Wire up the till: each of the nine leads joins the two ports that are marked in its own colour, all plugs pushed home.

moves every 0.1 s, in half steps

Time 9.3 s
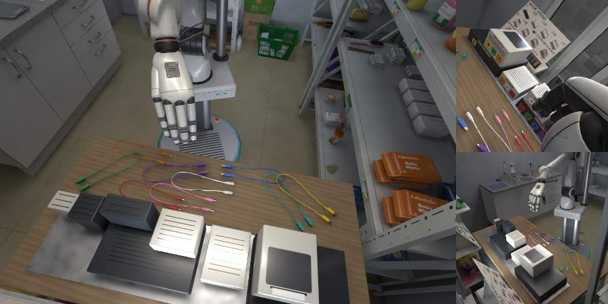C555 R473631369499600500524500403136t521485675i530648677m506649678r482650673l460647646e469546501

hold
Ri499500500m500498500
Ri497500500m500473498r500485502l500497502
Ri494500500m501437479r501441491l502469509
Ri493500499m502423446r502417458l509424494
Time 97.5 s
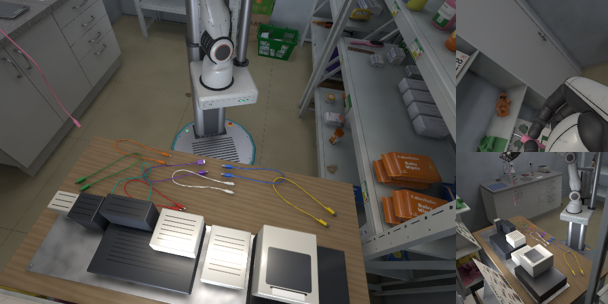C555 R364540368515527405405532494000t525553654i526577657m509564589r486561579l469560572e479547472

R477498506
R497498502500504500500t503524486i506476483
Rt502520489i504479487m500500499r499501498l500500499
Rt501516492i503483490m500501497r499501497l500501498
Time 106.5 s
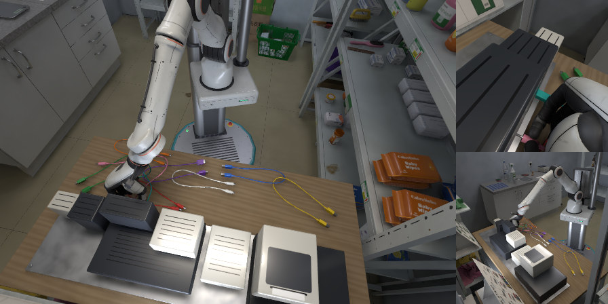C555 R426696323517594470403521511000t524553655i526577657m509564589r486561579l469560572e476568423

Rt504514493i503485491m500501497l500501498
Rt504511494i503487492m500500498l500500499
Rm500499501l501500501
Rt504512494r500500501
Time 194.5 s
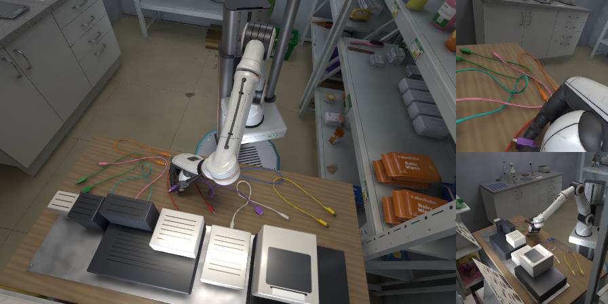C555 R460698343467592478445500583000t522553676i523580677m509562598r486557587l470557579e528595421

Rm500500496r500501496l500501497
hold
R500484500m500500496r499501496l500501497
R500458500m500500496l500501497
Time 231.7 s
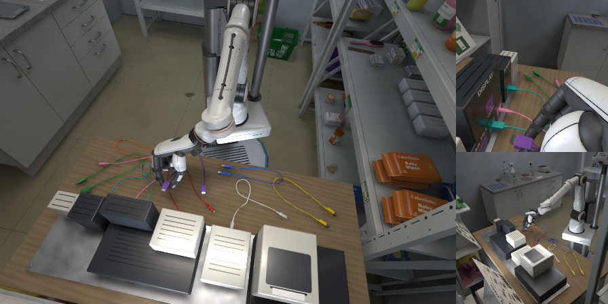C555 R456678335487589455405502530005t522548676i522584678m510564588r486561580l469560572e516587453

R471592486507480496500
R477562477503486498500
R484530470
R493506478
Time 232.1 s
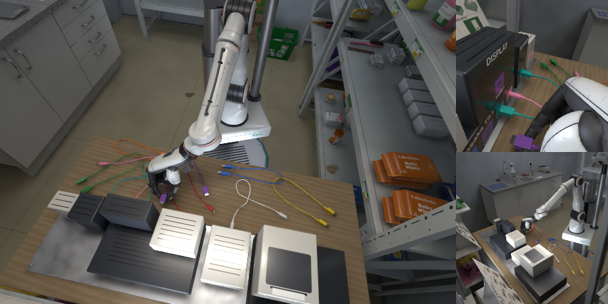C555 R452692330495590457402504520005t522548676i522584678m510564588r486561580l469560572e513588444

hold
hold
hold
R500498500
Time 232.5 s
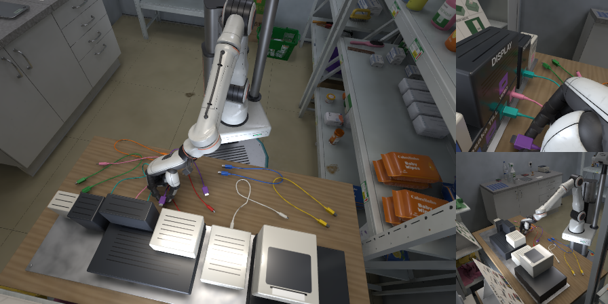C555 R452693329494590457402503520005t522548676i522584678m510564588r486561580l469560572e513588443

R501498497
R497498485
R494496470501498502500
R493496461
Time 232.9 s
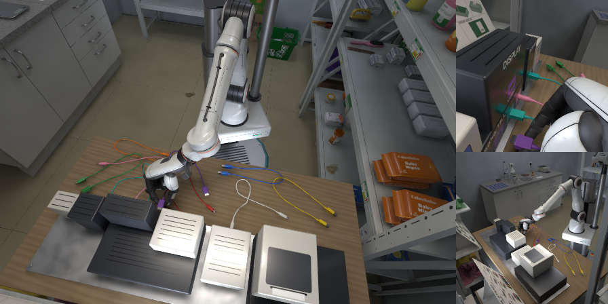C555 R451692325494590457402503520005t522548676i522584678m510564588r486561580l469560572e512589440

R496496465499500503500
R496498479
R498498494
hold
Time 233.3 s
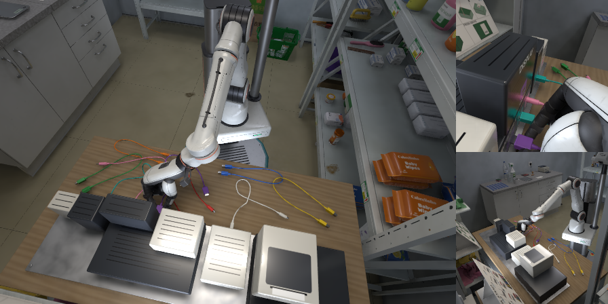C555 R450692321493590457402502520005t522548676i522584678m510564588r486561580l469560572e511590436

hold
R501498502
R501498502499500503500
R502498499
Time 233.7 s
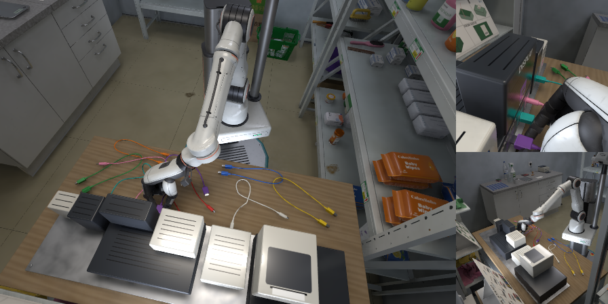C555 R450692321492590457402501520005t522548676i522584678m510564588r486561580l469560572e512590436

R499498496
R498500494
R499498496
R501498497
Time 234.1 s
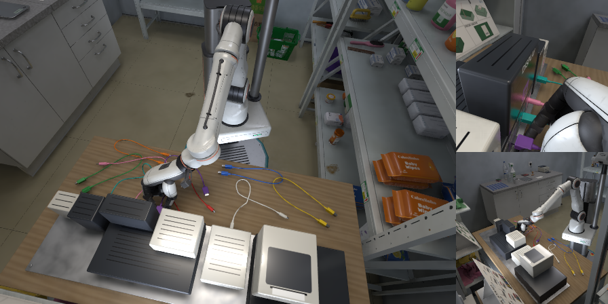C555 R450692320492590457402501520005t521548676i522584678m510564588r486561580l469560572e511590435

hold
hold
hold
hold
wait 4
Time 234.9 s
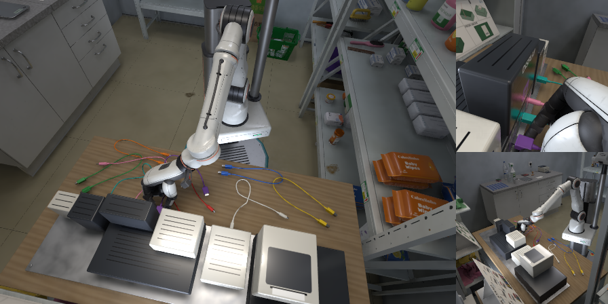C555 R450692320492590457402501520005t521548676i522584678m510564588r486561580l469560572e511590435

hold
hold
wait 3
R501498497500502500500
R500498493500506500500t504525491i504475490
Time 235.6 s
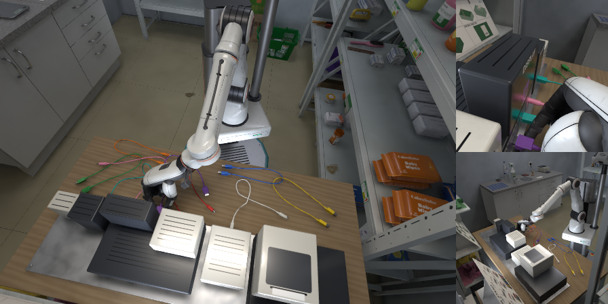C555 R450692319491590457402501521005t520548676i522584678m510564588r486561580l469560572e511590435

R501498490500506500500t505526491i505474490
R502500489500506500500i505473490
hold
hold
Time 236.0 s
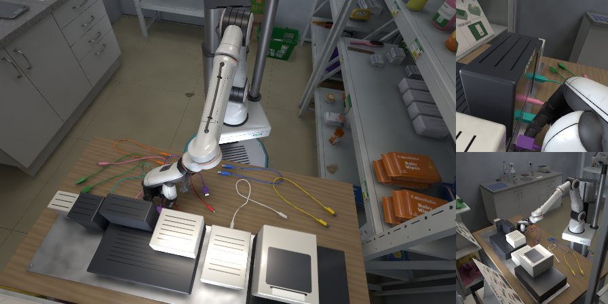C555 R450692319490590458403501525004t519549676i523584679m510564588r486561580l469560572e511591432

hold
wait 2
R501498497t504513496i502486495
R500498500t500499500i500499500
R500498500i500501500
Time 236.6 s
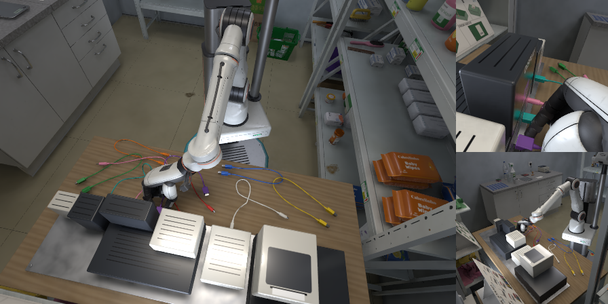C555 R450692319490590458403501525006t519547676i523585679m510564588r486561580l469560572e511591433

R501498502t500499500i500501500
R503498512500496500500t500499500i500502500
R504498524500494500500t500498500i500502500
R503498527500494500500t501494500i499505499m500498506r500499502l501498504
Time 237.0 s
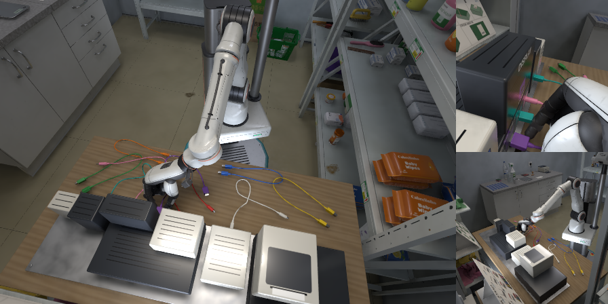C555 R451692322491590458402500522010t519545676i523588679m510564589r486561580l469560572e512590435

R503496522500494500500t502496500i499504499m500499506r500497509l500498504
Ri499502499m499499511r500499507l501497508
Ri499500500m499500507r500499504l500499505
Rm499500504r500500503l500500504
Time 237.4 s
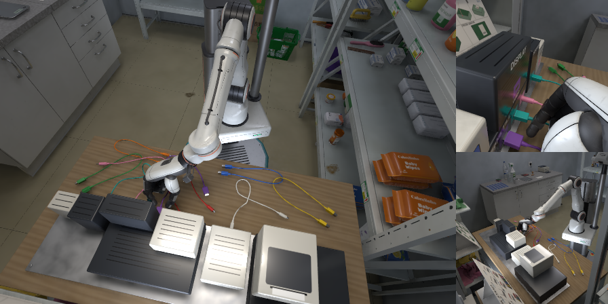C555 R451692324492590457402500520014t521542676i522592678m509562600r486558587l469557580e512589438

R501500502t501500501m500500503l500500502
Rt501501501i500497500m500500506r500499506l501499505
Rt501504501i500495500
Rt500505500i500494500
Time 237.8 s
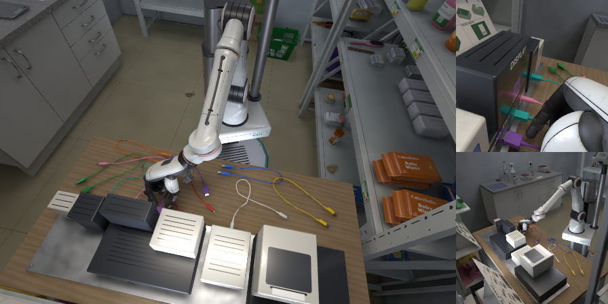C555 R451692324492590457402500520010t521544677i522588678m509562605r486557593l469556585e512589438

R500498500499500498500t500506500i500494500
Rt500506500i501494500
Rt500505500i501494500
R501498502t500505500i501494500
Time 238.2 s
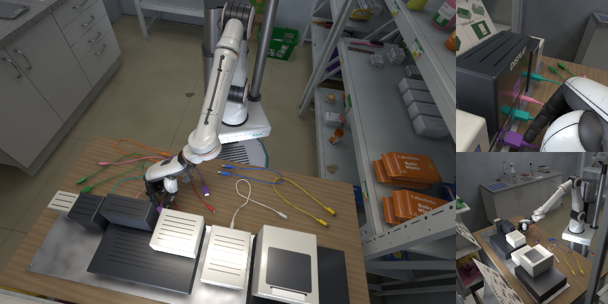C555 R451692324493590457402501520000t522551677i523581679m509562605r486557594l469556585e512589439

R500498500t500505500i501494500
R499498496t500505500i501493500
R500498493t500506499
Rt501505498i501493497l501500499
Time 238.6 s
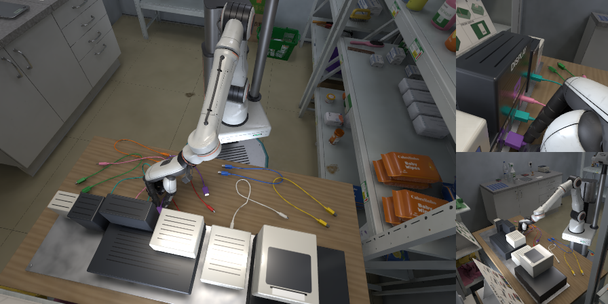C555 R451692323492590457402501520000t520554677i523579680m509562605r486557594l469556585e512589438

Rt502513496i502484495m500500496r500500497l501500497
Rt503519494i504478492r500500496l501500496
R501498494t503520494i504477492m500500495r500500496
Rm500500495r500500496l501501496
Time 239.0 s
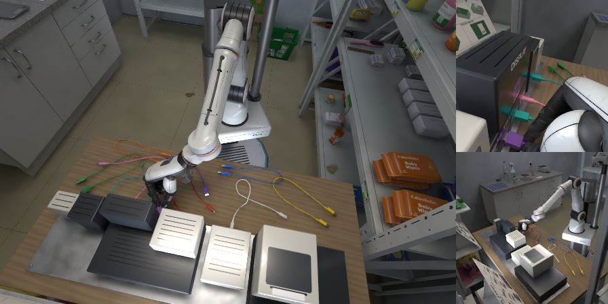C555 R451692323492590457402501520000t521556677i523578679m509562600r486557590l470556581e512589438

Rr500500496
Rm500500496r500501496l501501497
Rm500500496r500501496l500501497
R499496491503500501500
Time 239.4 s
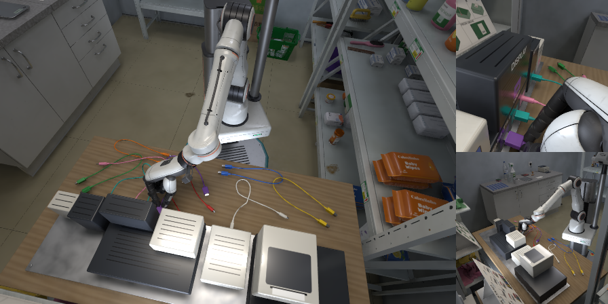C555 R451692323492590458402501520000t520556677i523578679m509562595r486558585l470558577e512589438

R499494488507500500500m500500496r499501496l500501497
R500494486509498499500m500500496r499501496l500501497
R499494484506498498500
R500494486m500501497r500502498l500501498
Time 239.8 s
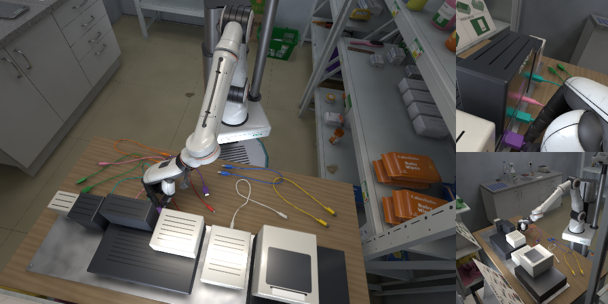C555 R450691322493593463402501521000t520557677i523578679m509562591r486558581l469559574e511590435

hold
hold
R502498492500498500500m500501500r499502499
hold
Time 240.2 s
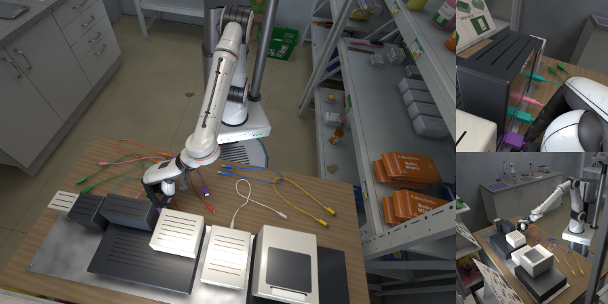C555 R450691322493593464402501521000t520557677i523578679m509564589r486561579l469560572e511590434

hold
hold
R501496490
hold
R501498490
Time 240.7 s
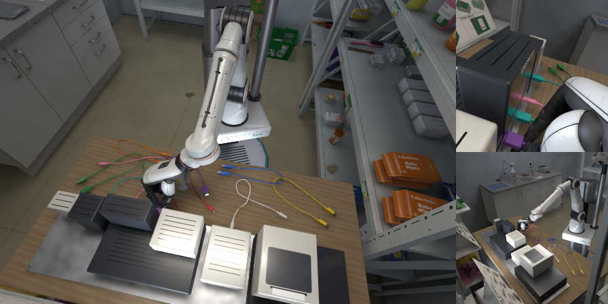C555 R450691322493593464402501521000t520557677i523578679m509564589r485561579l469560572e511590434

hold
hold
R499498496i504478492
R500498500t503510496i503486495m500500503r500499502l501499502
Rt502496499i500502498m500499505r500499506l501498504
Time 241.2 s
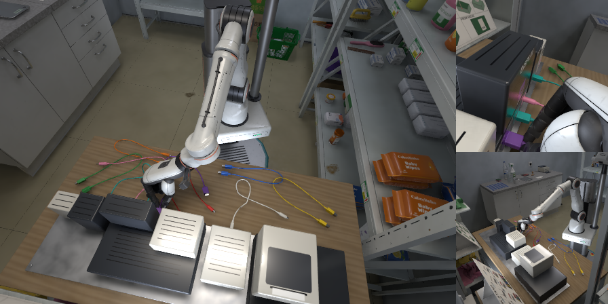C555 R450691322493593464402501521000t521556677i523578679m509564591r486560581l469559573e511590435

R502500499t501486500i498514499m500498513r501495510l501497510
R502498499t501484500i498515499m500499508r500497511l501498506
Rt500485500i498515499l500499503
Rt500495500i499505500m500500503r500500503l500500502
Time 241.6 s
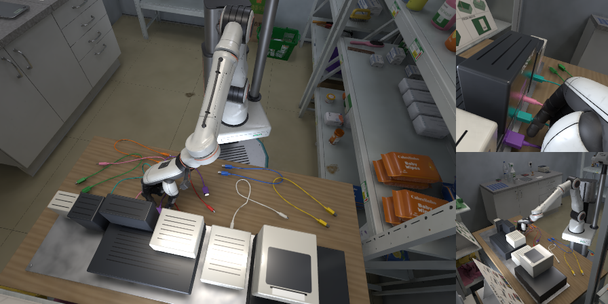C555 R451691322493593463402501520018t521539676i521593677m509563601r486557592l469556581e511590435

Rm500500503r500501502
Rt500502501i500498501m500500503l501500502
Rt500501500i500498500m500500503l501500502
Rt500501500
Rl500499501
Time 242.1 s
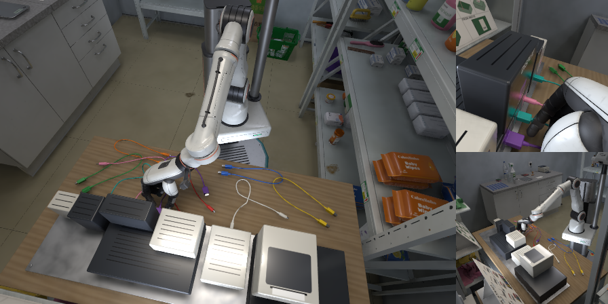C555 R451691322493593463402501520016t521541677i521592678m509562605r486557594l470556584e511590435

R501496504t500503500i500497500l500499501
R504482517t500505500i500495500
R503464529498500501500t500505500i500495500
R485452539494500502500t500502499
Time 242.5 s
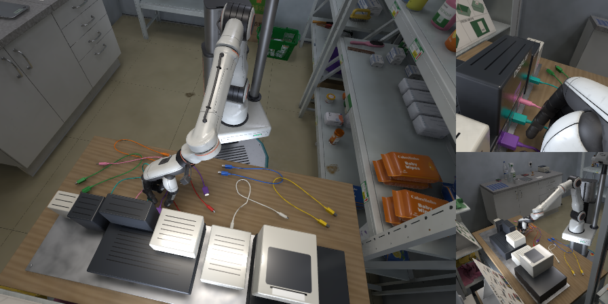C555 R451687325493593463402501520009t522545677i522588678m509562606r486557594l469555585e512589439

R462458537488498503500t500507498i501492498m500500498r500500498l501500498
R445492522485496503500t500502499i501497499m499500500r500499500l501500500
R446528502486498504500t500507499i501493498m500500497r500500497l501501498
R466544492491500504500t501511497i502490497m500500495r500500496l501501496
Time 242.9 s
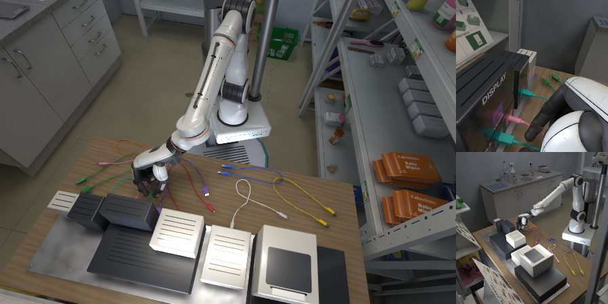C555 R441685329492588454402501518002t522549675i523582677m509562604r486557593l470555584e512588446

R487540492t501513496i502487496
R499522496t499493502i498508502m500500503r500500503l500500502
R502508499m500499505r500500503l500499503
Ri498510503r500500503
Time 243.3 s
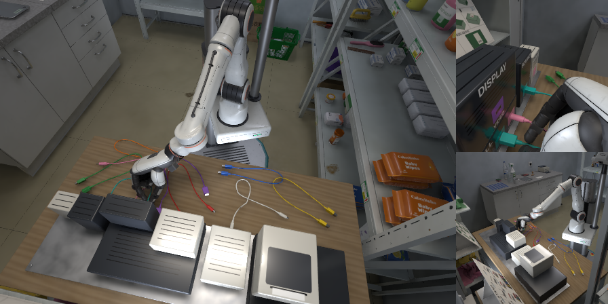C555 R439691328491587452402500518001t521550676i523583677m509562604r486557593l470556583e511588442

Rr500500501l500500502
hold
hold
R502500499
hold
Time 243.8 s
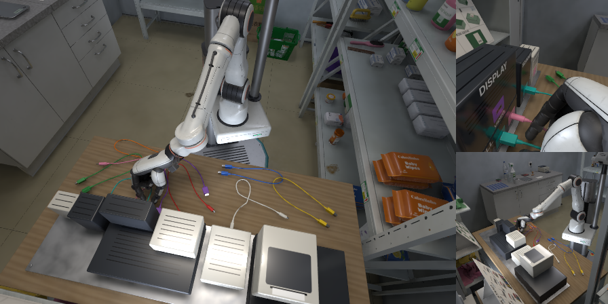C555 R439691328491588452402500518006t521547676i522586678m509562605r486557594l470556585e511588442

hold
R501498502
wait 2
R496504493t500505500i500495500
R491506487
R492506488t501505500i501495500
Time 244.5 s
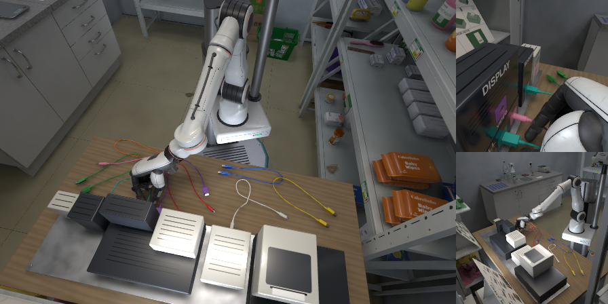C555 R439692326491588453402500518002t521549677i522584678m509561605r486557594l470556585e510589440

Rt500504500i500495500
Rt500504500i501495500
Rt500504500i501494500
R501498497t500502500i500499500
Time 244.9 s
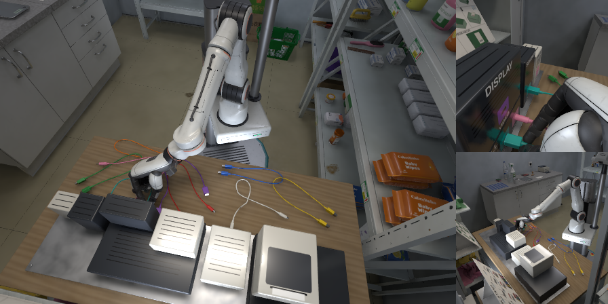C555 R438692325491588452402500518000t521554677i523578679m509561605r486557594l470556585e510589439

R499498496t500507498i501491497m500500499r500500499l501500499
R498498494t502514495i503484494m500500496r500500496l501500496
R499498496t503519493i504479492m500499495
R501498494m500500495r500500496l501501496
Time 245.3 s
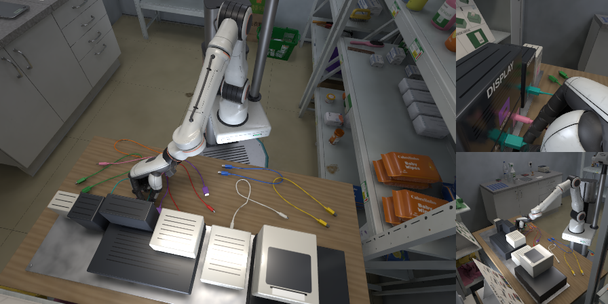C555 R438692325491588453402500518000t520555676i523577679m509561602r486557591l470556582e510589439

Rt503518494i503480493m500500495r500500496l501501496
Rm500500496r500500496
Rm500500496r500501496l500501497
Rm500500496r500501496l500501497
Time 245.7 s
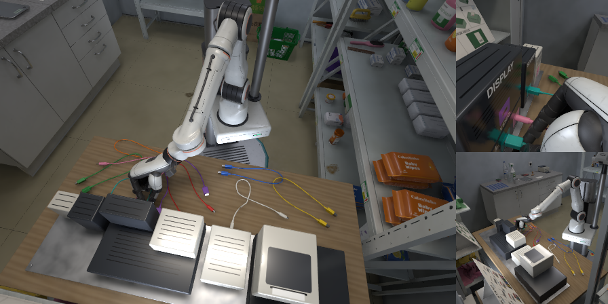C555 R438692325491588453402500519000t520555676i523576679m509561596r486557586l470557577e510589439

R503496493500502500500m500500496r499501496l500501497
R504496492502506499500m500501496r499501496l500501497
R506496491504508499500
R505496489504506499500m500502498r500502498l500501498
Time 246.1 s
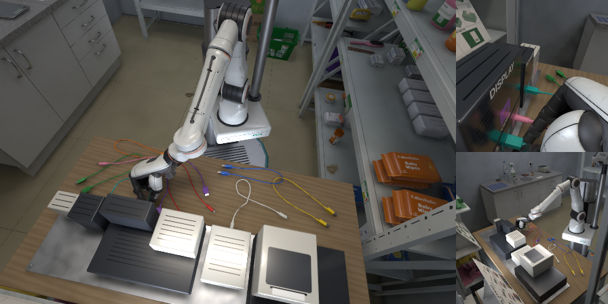C555 R438692325489589455403500523000t520555676i523576679m509562591r486558581l469559574e510590437

R503496491502504499500
hold
Rm500501499r499502499
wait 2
R502498492
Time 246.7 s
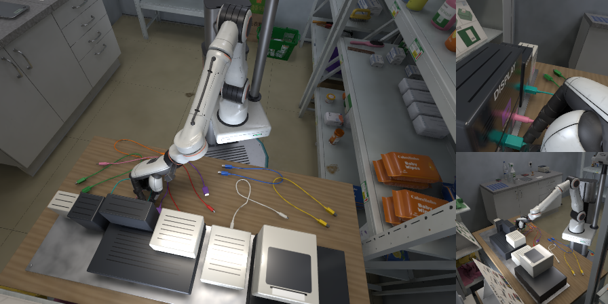C555 R439692324489589456403500525000t520555676i523576679m509564589r485561579l469559572e509590436

R501498490
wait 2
R501498494t503516495i503483494m500499501r500500501l500500501
R502498499t502506498i501494497m500501504r500497504l501499502
Rt502496500i500505499m500496510r500499507l501498506
R502500499t502492500i499509499m500498508r500498508l501498506
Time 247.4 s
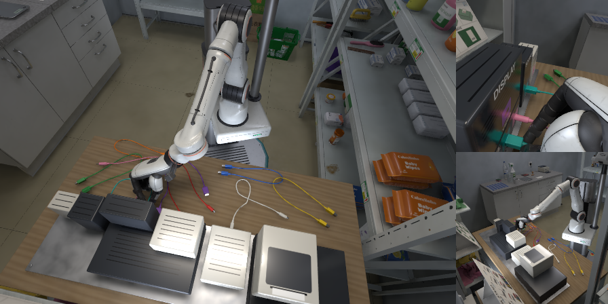C555 R439692324489589456403500525000t520555676i523578678m509563594r486559584l469558575e510590436

Rt502491500i499509499m500499505
Rt501492500i499508500m500500503r500500503l500499502
Rt500498500i499503500m499500503r500500503l500500502
Ri500500501m499500503r500500503l500500502
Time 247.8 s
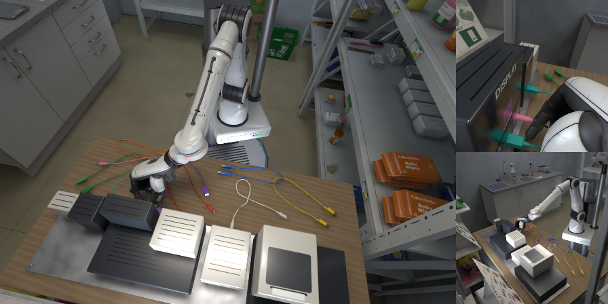C555 R439692324489589456403500524008t522545676i522587678m509562601r486558590l469557580e509590436

R499498503m500500503r500500503l501500502
Rm500500503r500500502l501500502
Rm500500503r500499502l501500502
Rl500499502
R502496503
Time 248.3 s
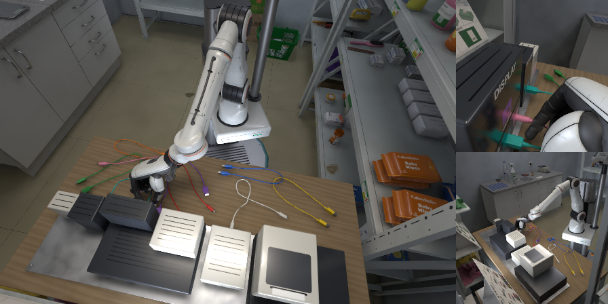C555 R439692324489589456403500524007t522546676i522586678m509562605r486557593l469556584e510590436

R503482512l501499501
R506466523
R507450532
R508442538
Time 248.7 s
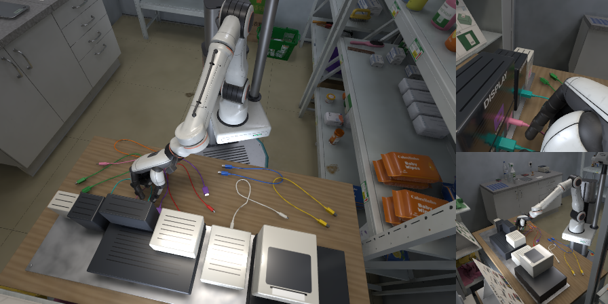C555 R439687327489589456403500524007t522546676i522586678m509562606r486557594l470555584e512588443

R509436542
R511440541
R508450533
R506466523
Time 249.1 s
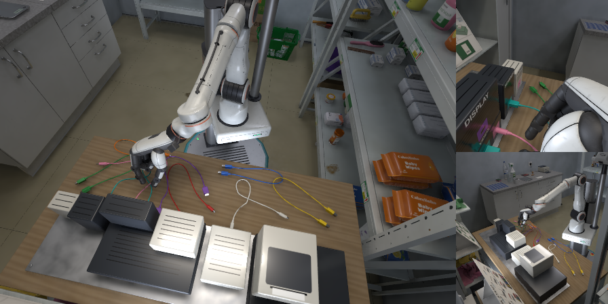C555 R442673337489589455403500524007t521546676i522586678m509562606r486557594l470555584e516587454

R501484512
hold
R500500500
hold
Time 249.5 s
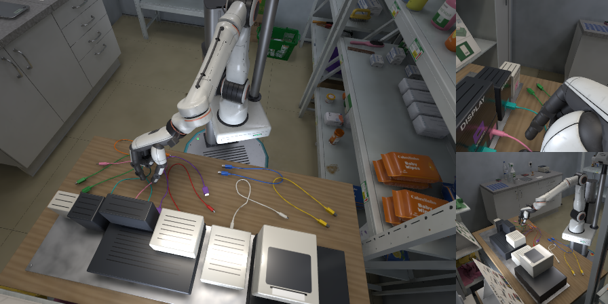C555 R442671338489589456403500524007t521546676i522586678m509562606r486557594l470555584e516586456

hold
Rt500494502i499509502
Rt499475504i498529503
Rt500455502i499547501
Rt500451498i500548496
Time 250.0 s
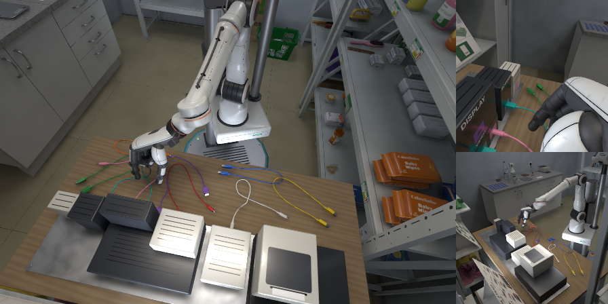C555 R442671338489589456403500524032t521530680i521606682m509562606r486557594l470555584e516586456

Rt501463495i501532494
hold
hold
hold
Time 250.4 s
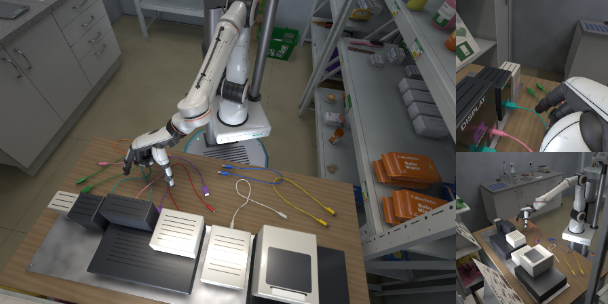C555 R442671338489589456403500524098t522485675i522648676m509562606r486557594l470555584e516586456

hold
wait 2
R522508507503492501500t500509501i500488502
R546518515504484499500t500515501i500482502
R569528524506478501500t500515501i500483502
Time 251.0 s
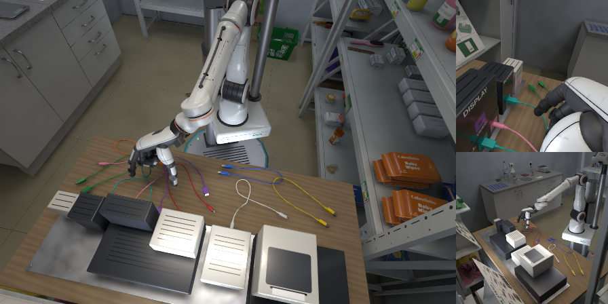C555 R447673339491590457402500519084t522494677i522636678m509562606r486557594l470555584e517586459

R580534526506472501500t500512500i500487500
R585536527506466501500t499512500i499488500
R585536527506464501500t499513500i499489500
R587536526504464499500t500512500i500488497
